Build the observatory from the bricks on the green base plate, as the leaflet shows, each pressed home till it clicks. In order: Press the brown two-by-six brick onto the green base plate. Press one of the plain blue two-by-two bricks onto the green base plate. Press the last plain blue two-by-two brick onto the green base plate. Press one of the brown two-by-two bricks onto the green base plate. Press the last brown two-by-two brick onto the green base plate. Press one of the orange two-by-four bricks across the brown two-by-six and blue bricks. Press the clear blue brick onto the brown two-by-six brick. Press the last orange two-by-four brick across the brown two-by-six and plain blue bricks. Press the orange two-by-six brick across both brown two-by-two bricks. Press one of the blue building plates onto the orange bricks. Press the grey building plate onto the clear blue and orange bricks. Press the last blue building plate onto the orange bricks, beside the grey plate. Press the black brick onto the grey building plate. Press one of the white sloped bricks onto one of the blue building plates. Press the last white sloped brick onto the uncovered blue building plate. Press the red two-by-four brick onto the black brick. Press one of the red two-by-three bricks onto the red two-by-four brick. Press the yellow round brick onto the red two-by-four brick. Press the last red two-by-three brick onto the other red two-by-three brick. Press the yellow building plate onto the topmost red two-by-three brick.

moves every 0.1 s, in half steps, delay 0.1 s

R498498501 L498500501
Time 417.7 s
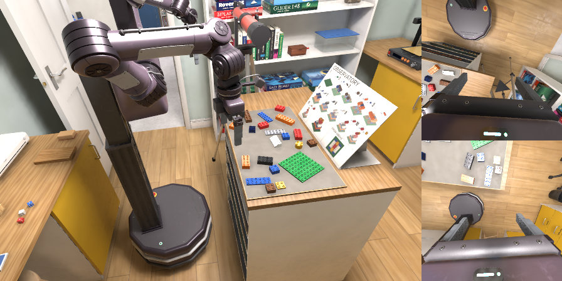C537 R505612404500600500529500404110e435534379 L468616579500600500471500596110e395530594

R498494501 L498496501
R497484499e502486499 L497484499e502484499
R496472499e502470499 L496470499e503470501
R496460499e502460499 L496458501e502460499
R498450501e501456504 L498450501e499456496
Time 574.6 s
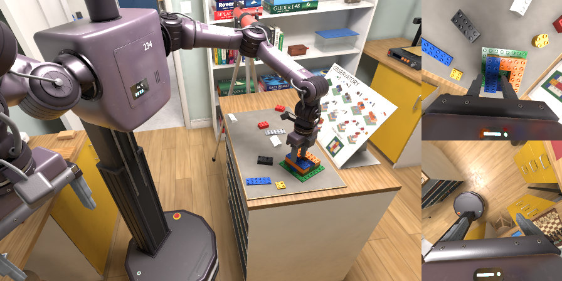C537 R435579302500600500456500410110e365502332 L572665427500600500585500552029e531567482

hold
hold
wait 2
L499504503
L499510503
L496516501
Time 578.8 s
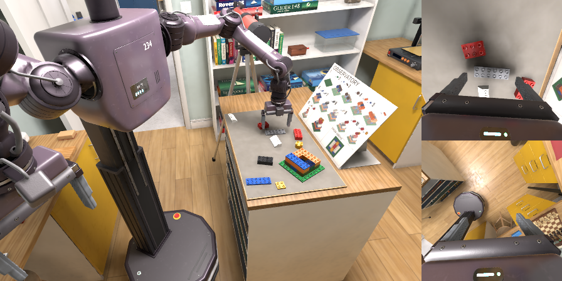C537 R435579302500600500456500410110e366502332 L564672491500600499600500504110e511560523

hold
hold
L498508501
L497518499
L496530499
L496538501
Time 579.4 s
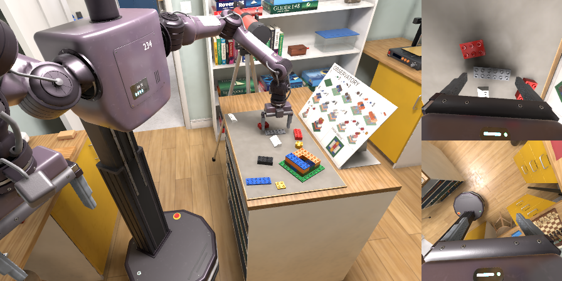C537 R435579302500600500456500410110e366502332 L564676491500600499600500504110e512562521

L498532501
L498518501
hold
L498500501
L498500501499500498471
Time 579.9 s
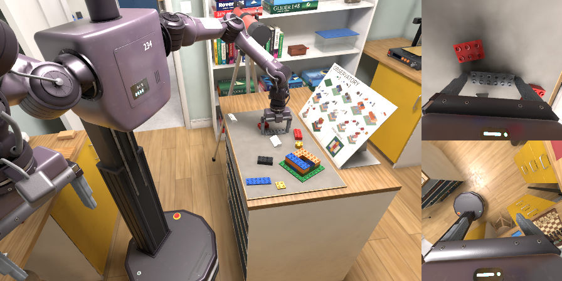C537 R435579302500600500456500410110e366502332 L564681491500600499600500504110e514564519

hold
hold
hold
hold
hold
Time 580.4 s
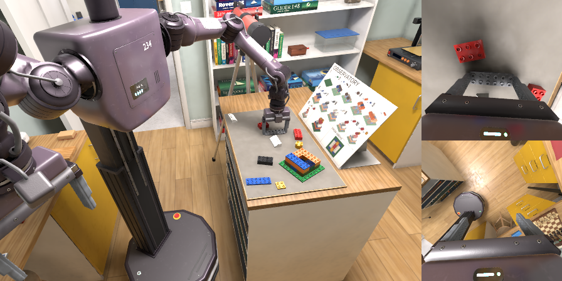C537 R435579302500600500456500410110e366502332 L564681491500600499600500504095e513564520

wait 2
L500496500
L501492497502502499500
L501476491502510499500
L502462480500520500500
L508456460500528500500
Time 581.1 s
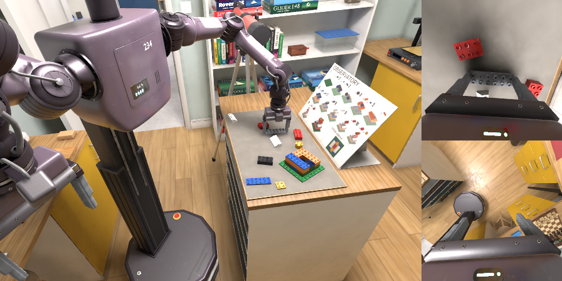C537 R435579303500600500456500410110e366502332 L565676489501600500600499496095e513562520

L513460439500534500500e527490472
L518468427500536500500
L518474422500538500500
L518478420500538500500
L518480422500536500500
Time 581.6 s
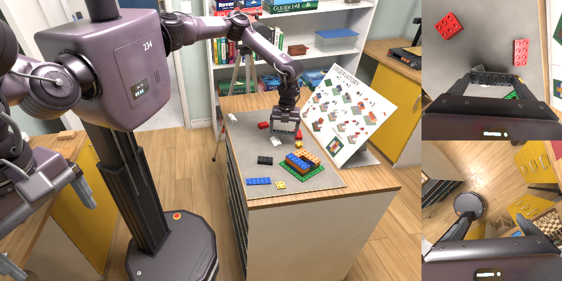C537 R435579302500600500456500410110e366502332 L570668469500600499592499462095e521561511

L518482422500536500500
L518484420500538500500
L518486420500538500500
L518490420499536498500
L520494420499536498500
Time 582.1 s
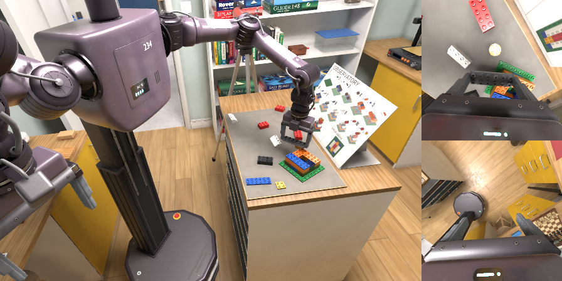C537 R435579302500600500456500410110e366502332 L576664447500600499573500432095e529561494

L518496422500536500500
L515504436500534500500
L510514454499528498500
L503516478499514498500
L499512496500504500500
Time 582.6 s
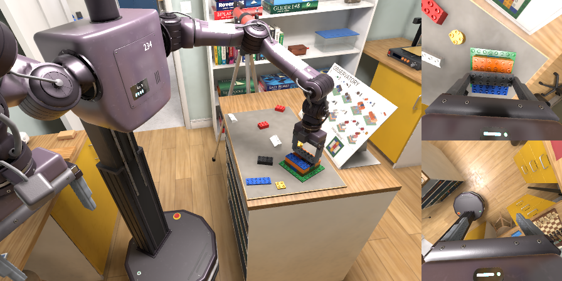C537 R435579302500600500456500410110e365502332 L580667431500600500552500415095e532563478

L499506503
hold
hold
hold
hold
hold
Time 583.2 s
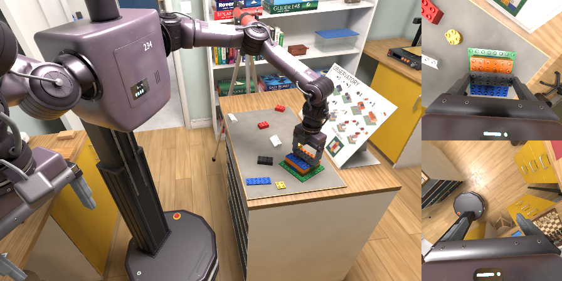C537 R435579302500600500456500410110e365502332 L580668431500600500552500414095e532564477

L499498504
hold
hold
hold
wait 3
L490504501
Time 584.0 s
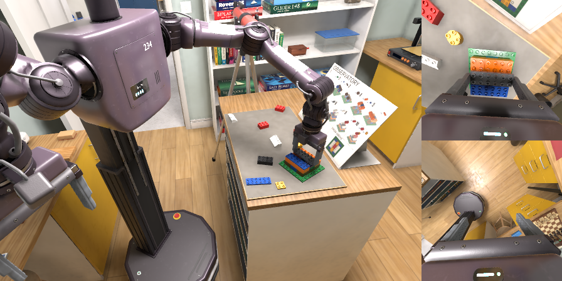C537 R435579302500600500456500410110e365502332 L580668432500600500552500414095e532564477

L485508501
L490506501
L494504502
L494504502
hold
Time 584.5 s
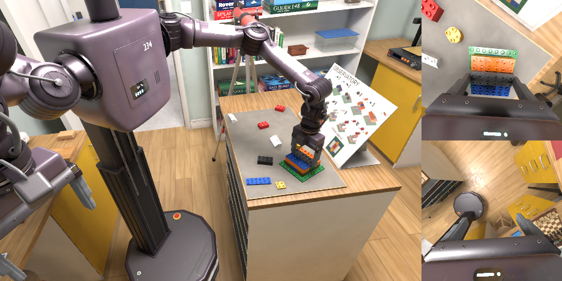C537 R435579302500600500456500410110e366502332 L578669431500600500552500414095e532564478

L498502501
hold
L499502503e503496489
L497502505
hold
L497504503
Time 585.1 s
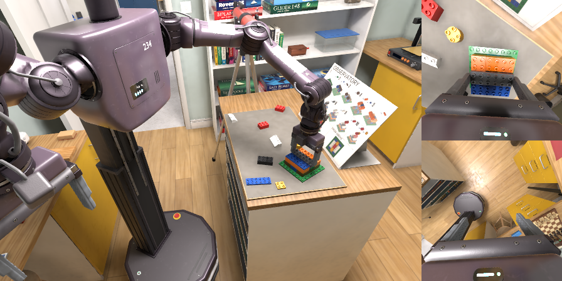C537 R435579302500600500456500410110e366502332 L578669431500600500552500414095e532563478

L497512503
L497518503
L497524503
L497528503
hold
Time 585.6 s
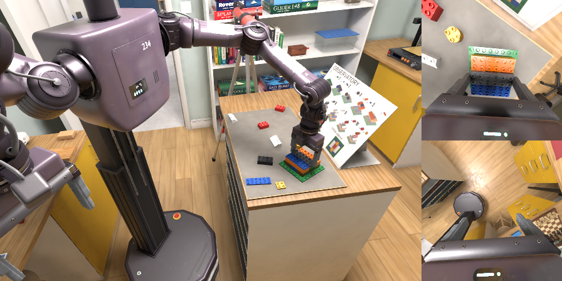C537 R434579302500600500456500410110e366502332 L578670431501600500552499415095e532564477

hold
hold
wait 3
L497512503
L497504503500500500510
L497502503
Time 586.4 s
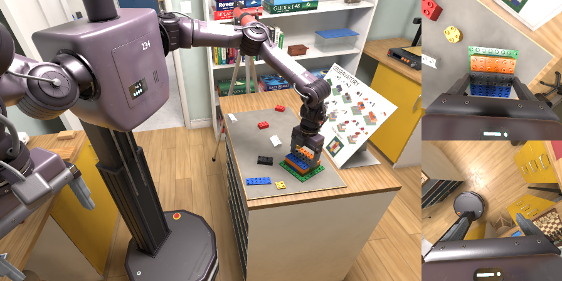C537 R435579302500600500456500410110e366502332 L578670431500600499552499415095e532564477

hold
hold
hold
L498498501
L498496501
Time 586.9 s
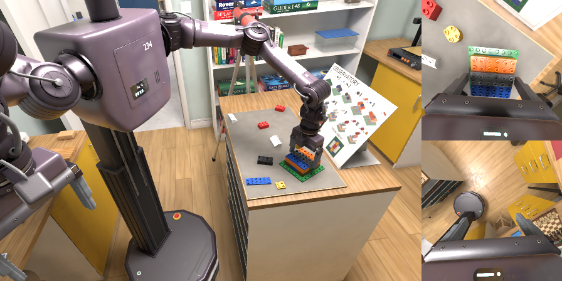C537 R435579302500600500456500410110e365502332 L578670431500600500552500414105e532564478

L498486501
L494474502500498500500
L479472494500486500500
L460478488500474500500
L449486485500468500500
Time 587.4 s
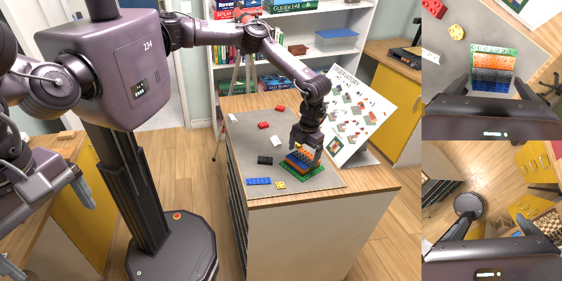C537 R435579302500600500456500410110e365502332 L575665430500600500558500419105e532562482

L443494481500464500500
L441500480500464500500
L441502480500466500500
L444504483500466500500
L443506481498466501500
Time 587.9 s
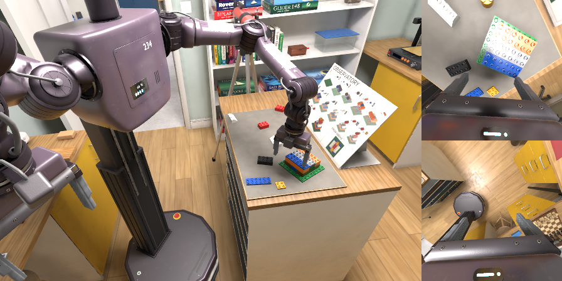C537 R435579302500600500456500410110e366502332 L560664424501600500582499442105e531564486

L443510481498466501500
L443512481500466500500
L443514481501466502500
L445514480501466502500e499514485
L444516483500466500500
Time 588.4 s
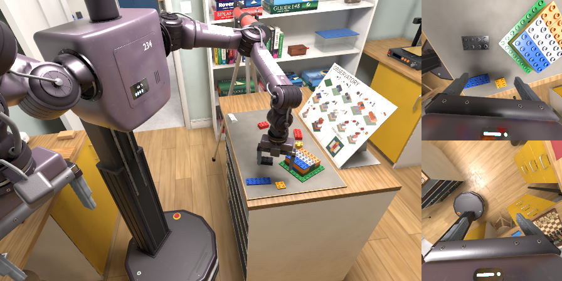C537 R435579302500600500456500410110e366502332 L544668419500600500596500472105e530569484

L446516482500466500500
L451514485500470500500
L460510488500476500500
L477506495498486501500
hold
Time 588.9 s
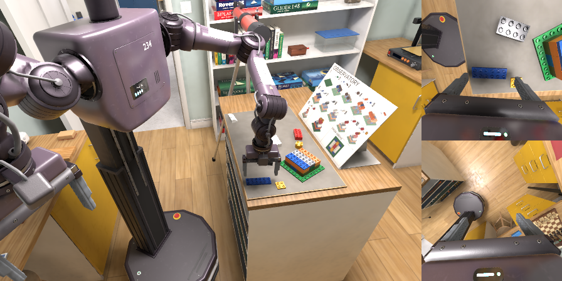C537 R435579302500600500456500410110e366502332 L532672414501600500600499499105e529574482

hold
L499500503500500500500
hold
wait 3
L501498502
hold
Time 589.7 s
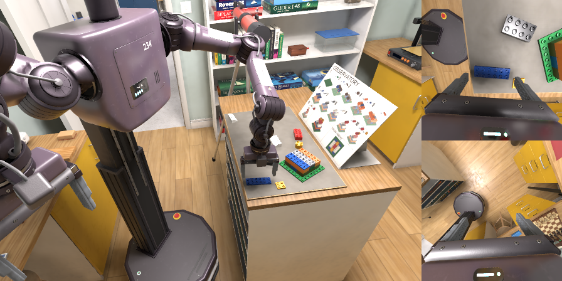C537 R435579302500600500456500410110e366502332 L531672414500600500600500500105e529574482

hold
hold
L499508509500500500505
L499518515
L500530513
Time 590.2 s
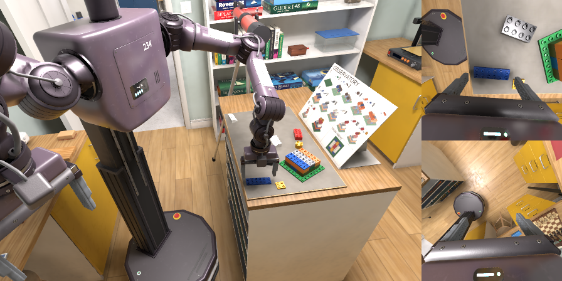C537 R435579302500600500456500410110e366502332 L532674415500600500600500500110e529575483

L500538506
L499532503
L498520501
hold
hold
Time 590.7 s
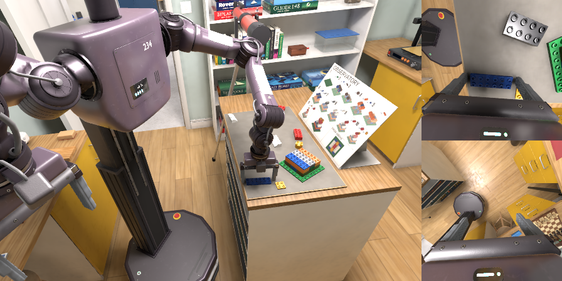C537 R435579302500600500456500410110e366502332 L532681416500600500600500500110e528578482

L499498503500500500471
hold
hold
hold
hold
hold
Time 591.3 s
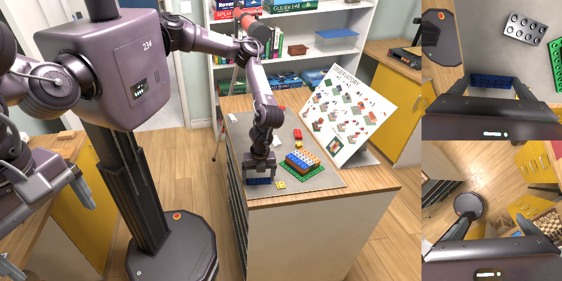C537 R435579302500600500456500410110e366502332 L532681416500600500600500500095e528578482

hold
hold
L499488503
L503476503500502500500
L518464509500514500500
L535458516500526500500
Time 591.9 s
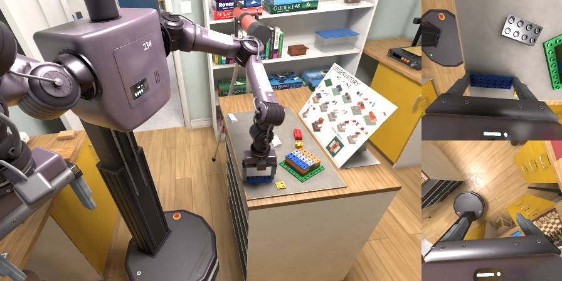C537 R435579302500600500456500410110e366502332 L534676416500600500600500495095e528575483

L549458522500530500500
L559462525500532500500e508462512
L563466525500534500500
L566468527500534500500
L566476527500534500500
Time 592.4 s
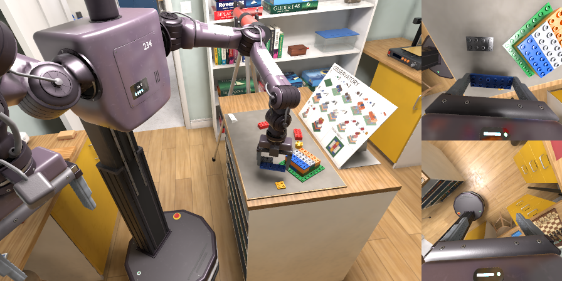C537 R435579302500600500456500410110e366502332 L550666422500600500593500464095e530566487

L568482528499536498500
L569490530499536498500
L571496529500534500500
L570498527500534500500
L570498527499534498500
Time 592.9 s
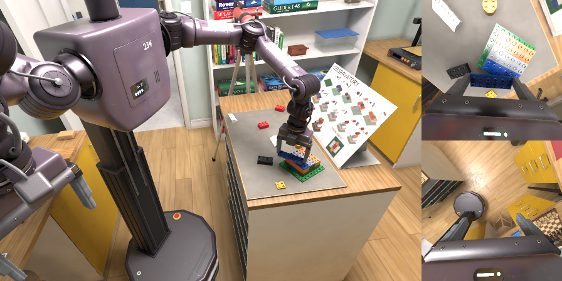C537 R435579302500600500456500410110e366502332 L570664430500600500576500435095e531563485

L568500528499536498500
L566502529500534500500
L558508523500530500500
L546514518499526498500
L523516511501516497500
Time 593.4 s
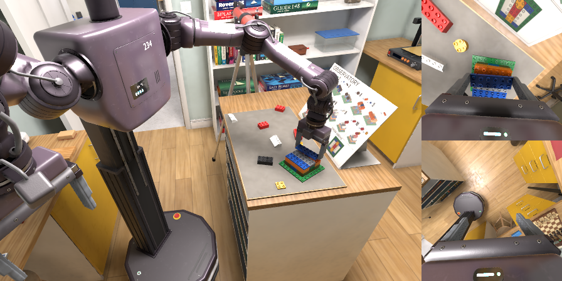C537 R435579302500600500456500410110e365502332 L587666437500600499554500416095e532563476

L506510504
hold
L496500501
hold
hold
hold
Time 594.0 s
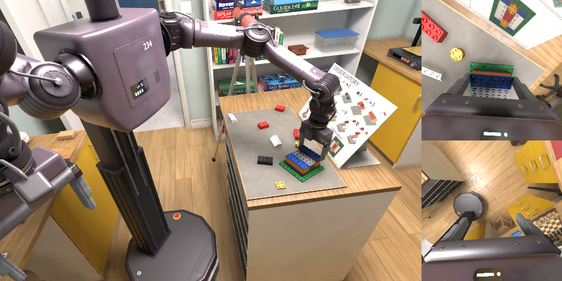C537 R435579302500600500456500410110e365502332 L588668437500600500552500414095e532564474

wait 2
L494502500498500501500
L491506499
L491506499
L496504501
L496502501
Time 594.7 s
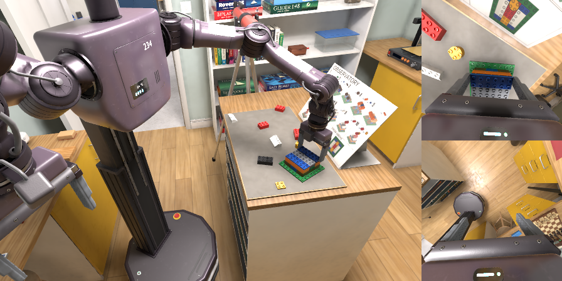C537 R435579302500600500456500410110e365502332 L587669436500600499552499414095e532565474

hold
L498502501
hold
L499502503
L497502503
hold
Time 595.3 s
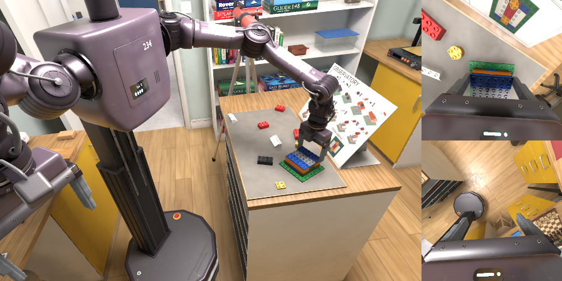C537 R435579302500600500456500410110e366502332 L587669436500600499552499414095e532565474

L496504501
L496510501
L496518501
L496524501
L496526501
L496528501
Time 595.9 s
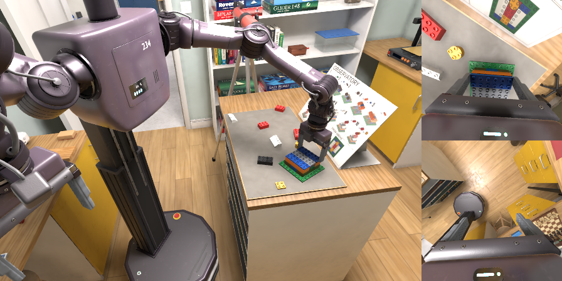C537 R434579302500600500456500410110e366501332 L587669436500600499552499414095e532565473

hold
hold
hold
L497522503
hold
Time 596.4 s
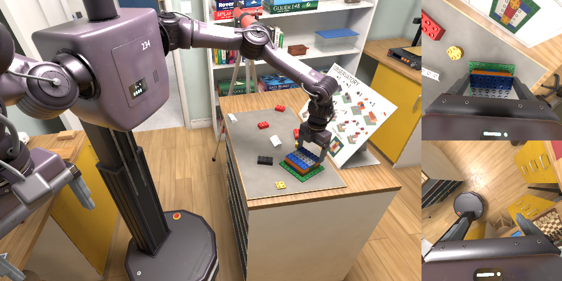C537 R434579302500600500456500410110e366501331 L587670436500600500552499415095e532566473

hold
L496512501
L496502501500500500510
hold
L496500501
hold
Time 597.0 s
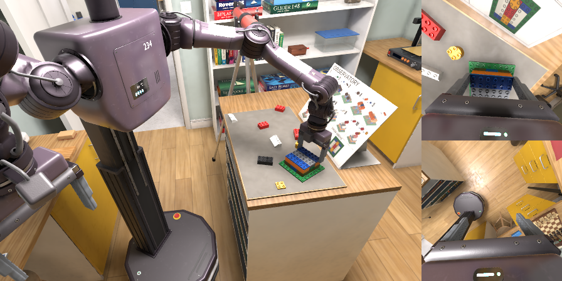C537 R435579302500600500456500410110e366502332 L587670436500600500552500415095e532565474

hold
hold
L499496503
L499482503
L496470501
L491476499
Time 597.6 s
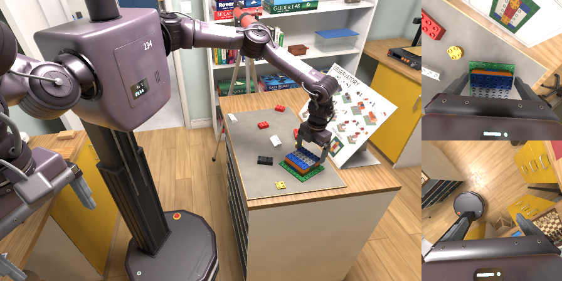C537 R435579302500600500456500410110e365502332 L587667436500600500552499414105e532563476

L489492497
L493498498
hold
hold
L496498501500500500467
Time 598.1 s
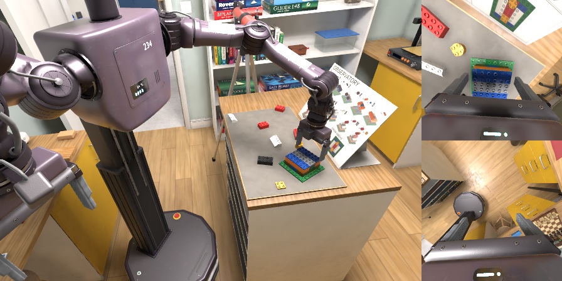C537 R435579302500600500456500410110e365502332 L585665436500600500552500415105e532563477

L496498501
hold
hold
hold
hold
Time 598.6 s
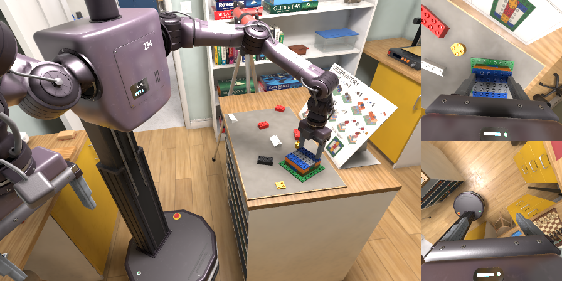C537 R435579302500600500456500410110e365502332 L585665436500600500552500415072e532563477

L499502503
L499508503
L496514501
L496516501
L496522501
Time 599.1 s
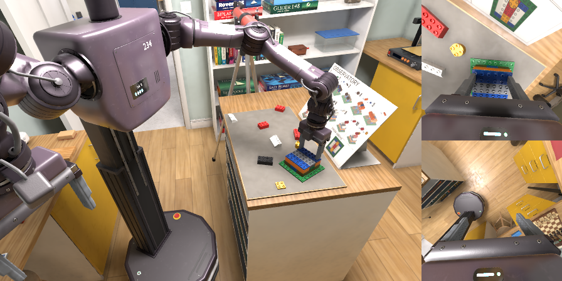C537 R435579302500600500456500410110e366501332 L585666436500600500552500415072e532564476

L496530501
L499530503
hold
hold
L497512503
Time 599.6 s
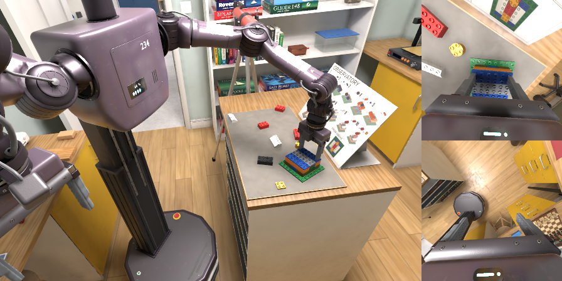C537 R434579302500600500456500410110e366501331 L585667436500600500552500415072e532564474

L494496502498498501506e503490514
L486482503498492501500e500482525
L470472506500484500500e499482534
L448474509500476500500e493486549
L432484512500470500500
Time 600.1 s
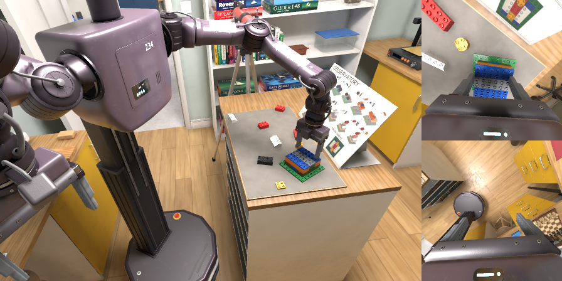C537 R435579302500600500456500410110e365502332 L579663436500600500561500421078e532561484

L430492511500466500500
L430500511500466500500
L430502511500468500500
L429502509499468503500
L428500511499466503500
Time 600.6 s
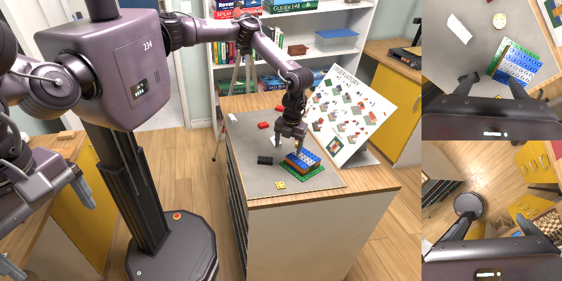C537 R435579302500600500456500410110e366502332 L560663439500600500583499444078e528562498

L428504511500466500500
L437520508500468500500
L447536507500468500500
L462540506500474500500e497514499
L476534504500480500500
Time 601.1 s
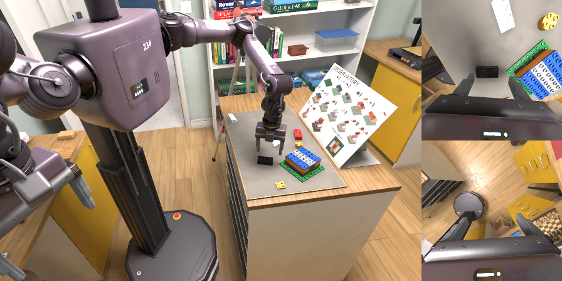C537 R435579302500600500456500410110e366502332 L544669441501600500596499472078e524565503

L490518501
hold
L499500503498500501500
hold
hold
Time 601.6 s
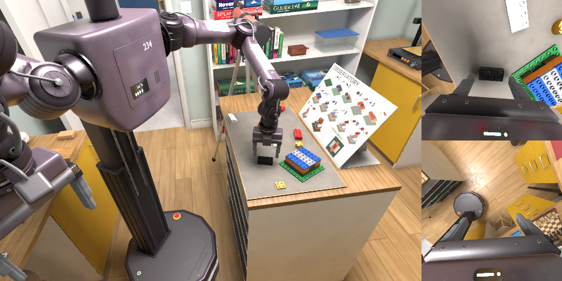C537 R435579302500600500456500410110e366502332 L543672441500600499597499476078e524566503

L498498501
hold
L498504501
L496512501
L494520502
L497526503
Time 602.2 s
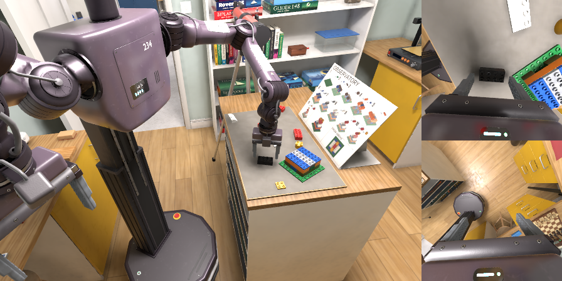C537 R435579302500600500456500410110e366502332 L543674441500600499597499476078e524567503

L499528503500498500500
L498522501
L498512501500500500500
hold
hold
